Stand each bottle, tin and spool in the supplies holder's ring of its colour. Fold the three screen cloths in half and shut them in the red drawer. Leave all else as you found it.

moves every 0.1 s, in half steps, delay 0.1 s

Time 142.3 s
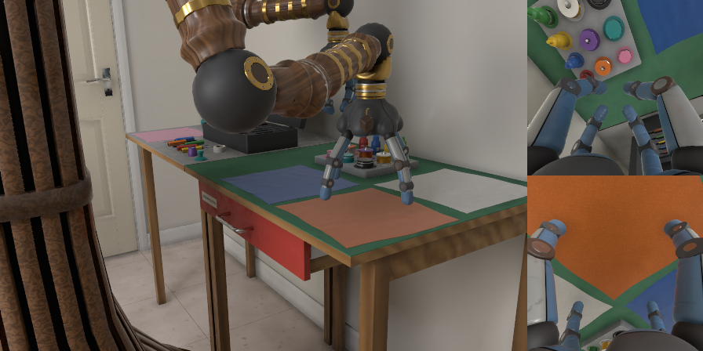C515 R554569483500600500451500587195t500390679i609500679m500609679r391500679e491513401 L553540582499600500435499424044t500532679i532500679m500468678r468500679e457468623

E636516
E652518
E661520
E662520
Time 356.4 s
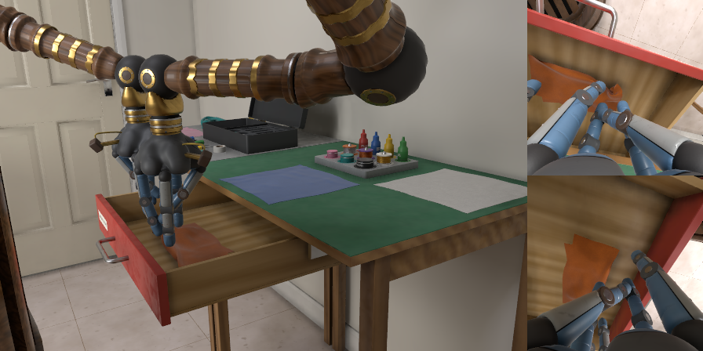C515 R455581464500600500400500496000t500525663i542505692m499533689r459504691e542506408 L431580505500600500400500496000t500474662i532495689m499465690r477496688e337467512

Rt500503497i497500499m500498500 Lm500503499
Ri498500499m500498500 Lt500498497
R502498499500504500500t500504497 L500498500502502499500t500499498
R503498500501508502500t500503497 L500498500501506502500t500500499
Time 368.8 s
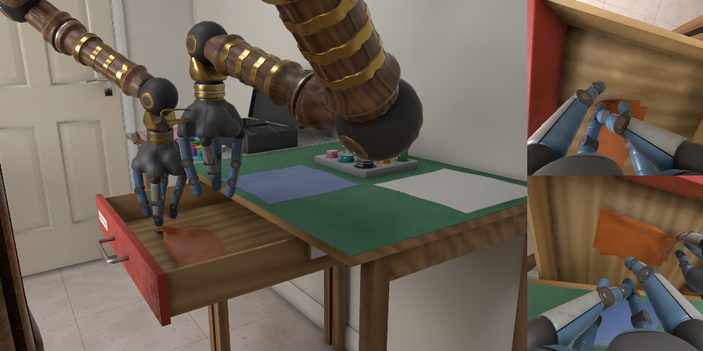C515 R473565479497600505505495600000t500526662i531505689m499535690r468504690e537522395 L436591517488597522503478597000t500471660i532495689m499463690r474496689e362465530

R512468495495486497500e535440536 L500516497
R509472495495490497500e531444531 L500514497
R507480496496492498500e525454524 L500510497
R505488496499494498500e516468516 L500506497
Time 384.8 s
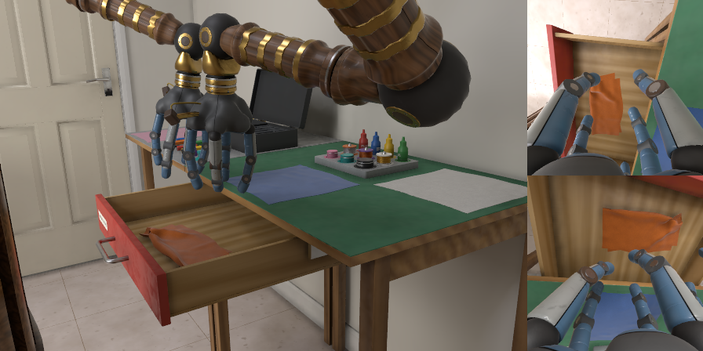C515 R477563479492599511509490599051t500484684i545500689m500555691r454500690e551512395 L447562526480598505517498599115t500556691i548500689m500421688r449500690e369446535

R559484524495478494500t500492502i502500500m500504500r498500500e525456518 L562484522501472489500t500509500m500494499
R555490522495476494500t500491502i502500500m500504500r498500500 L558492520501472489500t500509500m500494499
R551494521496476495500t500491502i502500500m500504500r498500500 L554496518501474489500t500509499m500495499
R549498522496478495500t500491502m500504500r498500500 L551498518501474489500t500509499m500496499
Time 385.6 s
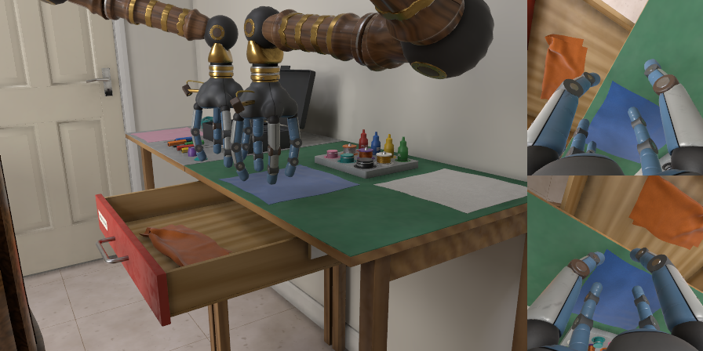C515 R502560489498600501471498596085t500460690i548500689m500564691r450500690e559497400 L474560536496600500473499596153t500581690i548500689m500408686r449500690e378455538

R549500522499488496500t500491501e507474512 L554500518501486494500t500508498m500496499
R549500522500494497500t500491501m500502499 L552502519502492496500t500506498m500497499
R548502520t500491501m500502499 L551502521t500509498m500497499
R545504520t500491500m500503500 L546504519t500509498m500497499
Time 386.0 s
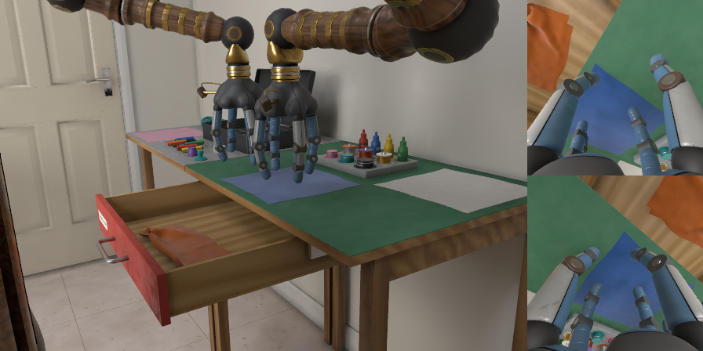C515 R514560495500600499463500593099t500448691i548500689m500566690r450500690e561492401 L486560541499600499463500593167t500591688i548500689m500404685r449500690e386459539

R541508521t500491500m500506500 L544508516t500509497m500497499e549506509
R535516518t500491500 L539516512t500502499m500497499
R531520513t500491500 L533520512t500502499m500497499
R525520511t500491500m500503499 L526520510t500507498m500497499
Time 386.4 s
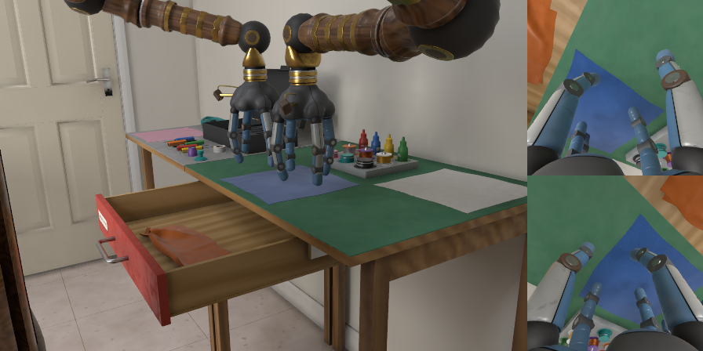C515 R522563499500600499463500593114t500438691i548500689m500571690r450500690e561491402 L495563544499600500463500593179t500600685i548500689m500401684r449500690e396461541

R520516509t500491499 L520516509m500497499
R515512506t500491499m500503499 L514510504t500503499m500497499
R507506502t500491499m500505499 L508504501t500502499m500497499
R502502499t500491499m500506499 L504500499m500497499
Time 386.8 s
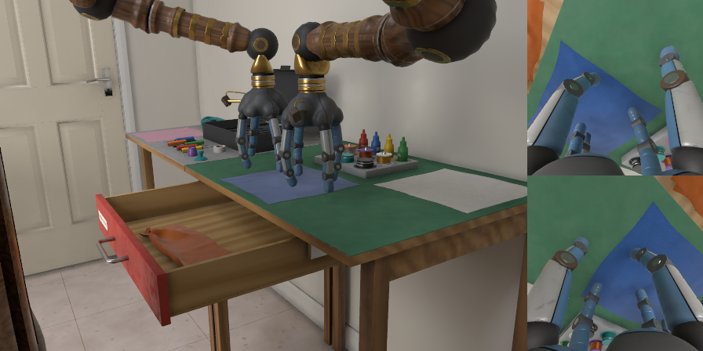C515 R527567501500600500463500593130t500425690i548500689m500575689r450500690e560492402 L500567546500600500463500593189t500606683i548500689m500397683r449500690e401464541

Rt500491499m500506499
R500498497t500491498m500506499 Lt500502499m500498499
Rt500491498m500506499 Lt500502499m500498499
Rt500493498m500506499 Lt500503499m500498499
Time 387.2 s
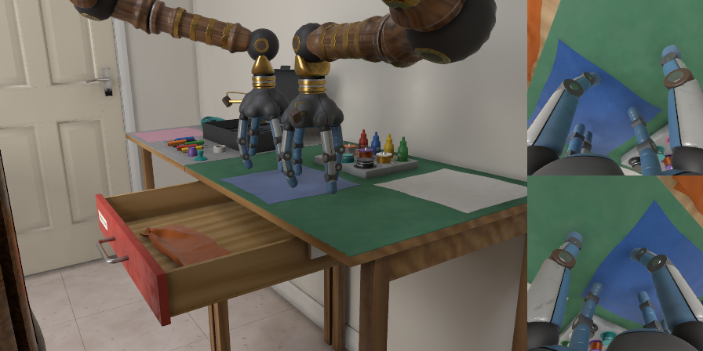C515 R527568501500600500463500593149t500413689i548500689m500582688r450500690e560492402 L501567547500600500463500593194t500608682i548500689m500395682r449500690e401465541

Rt500491498m500506499 Lt500504498m500497499
Rt500492498m500505499 Lt500502499m500497499
Rm500505499 Lt500501499m500497499
Rm500504499 Lt500504498m500498499
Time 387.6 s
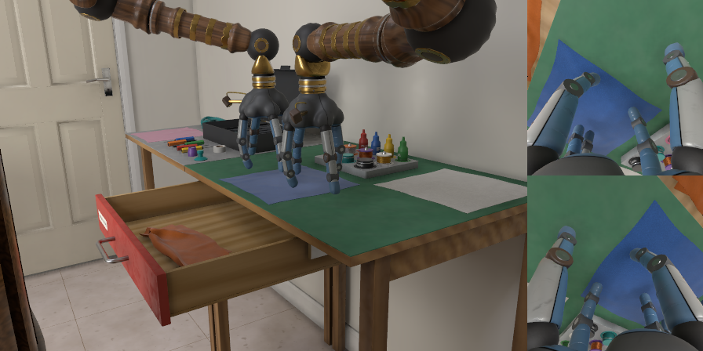C515 R527567502500600500463500593167t500402686i548500689m500588687r450500690e560492402 L501567547500600500463500593195t500612680i548500689m500392681r449500690e401465541

Rt500498499m500504499 Lt500505498m500498499
Rm500504499 Lt500506497m500498499
Rm500504499 Lt500502498m500498499
Rt500495498m500504499 Lt500501499m500498499
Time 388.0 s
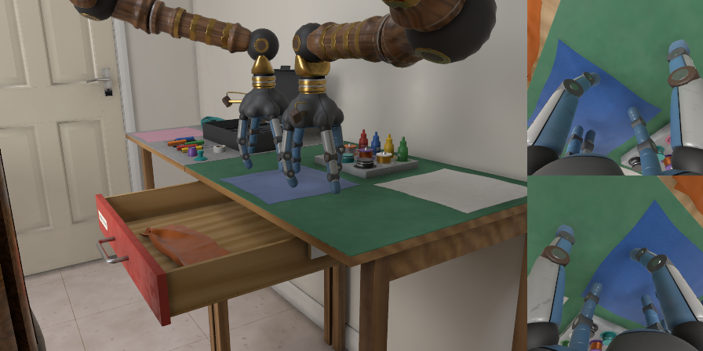C515 R527567502500600500463500593173t500400685i548500689m500592686r450500690e560492402 L501567547500600500463500593195t500617678i548500689m500390680r449500690e401465541

Rt500494498m500503499 Lt500506497m500498499
Rt500494498m500503499 Lt500508496m500498499
Rt500495498m500503499 Lm500498499
Rt500499499m500503499 Lm500498499
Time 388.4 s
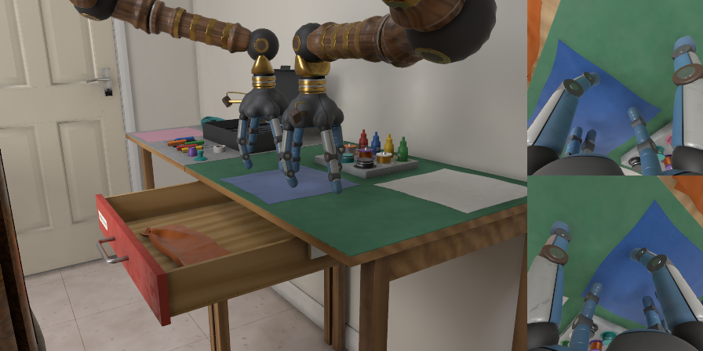C515 R527567502500600500463500593184t500393683i548500689m500597685r450500690e560492402 L501567547500600500463500593195t500624674i548500689m500387678r449500690e401465541

Rt500499499m500503499 Lt500502498m500498499
Rt500496498m500503499 Lt500502498m500498499
Rt500492497m500503499 Lt500504497m500498499
Rt500492496m500503499 Lt500508495m500498499
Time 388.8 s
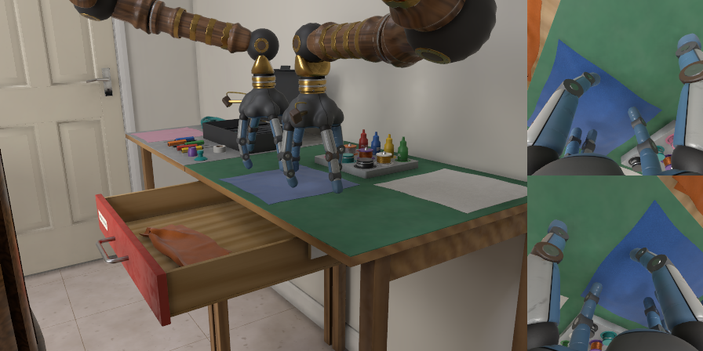C515 R527567502500600500463500593191t500389681i548500689m500600684r450500690e560492402 L501567547500600500463500593195t500627672i548500689m500385677r449500690e401465541

Rt500496498m500503499 Lt500508495m500498499
Rm500503499 Lt500507495m500498499
Rt500494497m500503499 Lt500504497m500498499
Rt500495497m500503499 Lt500504497m500498499
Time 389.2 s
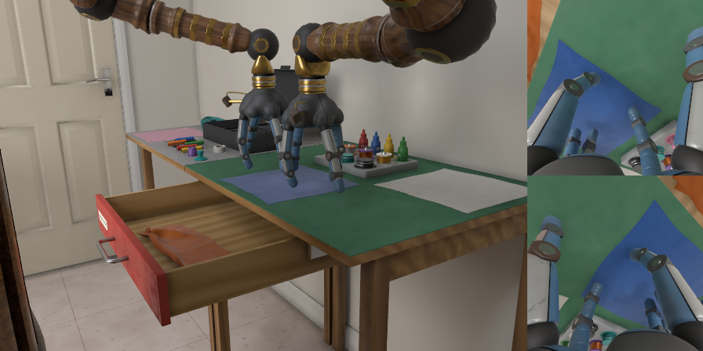C515 R527567502500600500463500593195t500383678i548500689m500603682r450500690e560492402 L501567547500600500463500593195t500636666i548500689m500383676r449500690e401465541

Rm500502499 Lt500504496m500498499
Rt500496498m500502499 Lm500498499
Rt500493496m500502499 Lt500504496m500498499
Rt500496497m500503499 Lt500507494m500498498
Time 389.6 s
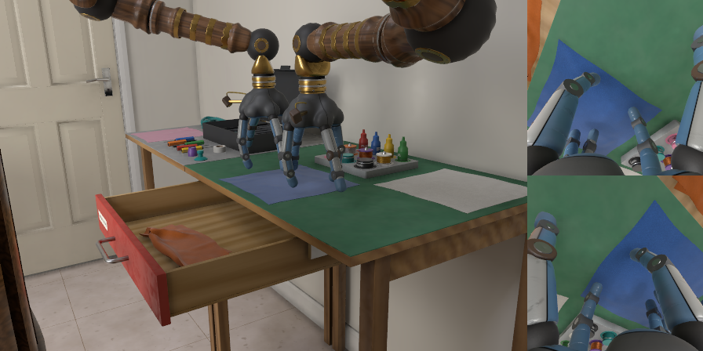C515 R527567502500600500463500593195t500376674i548500689m500606681r450500690e560492402 L501567547500600500463500593195t500640662i548500689m500381675r449500690e401465541

Rt500499499m500503499 Lt500505496
Rt500496497m500503499 Lt500503497m500498498
Rt500493495m500502499 Lt500502499m500495497
Rm500502499 Lt500499500m500495497
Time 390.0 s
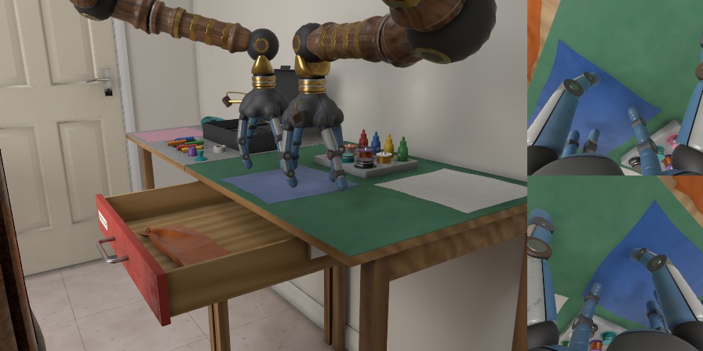C515 R527567502500600500463500593195t500371671i548500689m500609680r450500690e560492402 L501567547500600500463500593195t500646657i548500689m500379673r449500690e401465541

Rt500493495m500502499 Lt500498501m500495497
Rt500493495m500502499 Lt500500499i502500500m500495497r498500500
Rt500493495m500502499 Lt500497502i500500499m500495497r500500499
Rt500494495m500502499 Lm500495497
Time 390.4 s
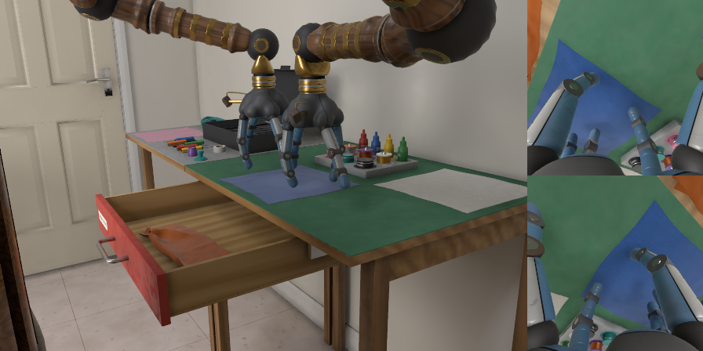C515 R527567502500600500463500593195t500363665i548500689m500611679r450500690e560492402 L501567547500600500463500593195t500645657i549500689m500374670r449500690e401465541

Rt500496496m500502499 Li498500499m500496497r502500499
Rt500496497m500502499 Lt500501500i497500499m500496497r503500499
Rt500495495m500502499 Lt500501499i497500499m500496497r503500499
Rm500502499 Lt500502499i497500499m500496497r503500499
